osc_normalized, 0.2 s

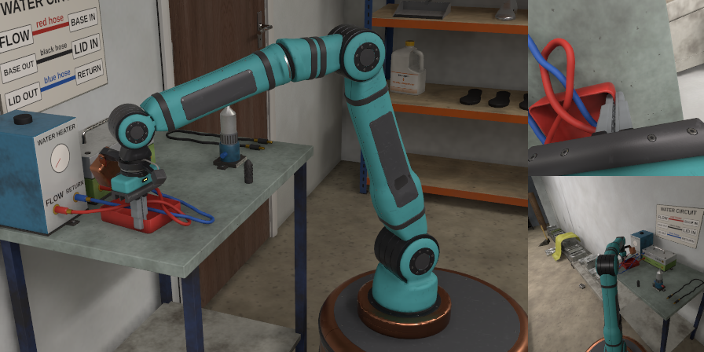R 691 360 26, 0 0 -100, 45 89 0, 2. Camera 277 1779 721, 9 -92 -38, -100 -9 -2

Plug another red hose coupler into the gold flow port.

[-0.085, 0.021, 0.001, -0.002, 0.008, 0.001, 0.99]
